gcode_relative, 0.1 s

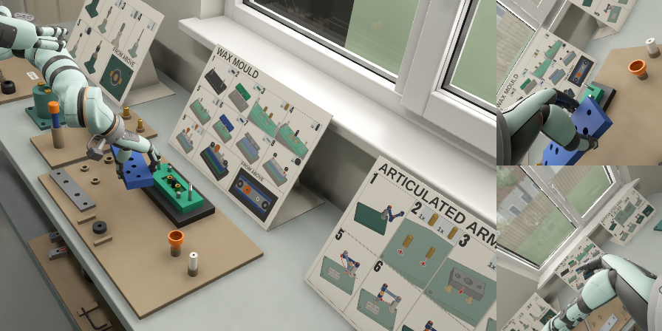R 352 100 501, 20 96 -18, 88 -26 -40, 81, tips 13 -10 103, 18 89 104, 3 90 105. L 509 180 131, -3 10 -99, -99 -15 2, 50, tips 11 -8 105, 17 -70 105, 3 -70 106. Camera 419 -736 827, 28 76 -59, 95 -29 9

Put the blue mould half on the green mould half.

T2 G91 G1 X3.7 Y-7.0 Z-2.4 A0.4 B0.0 C3.2 S35.1
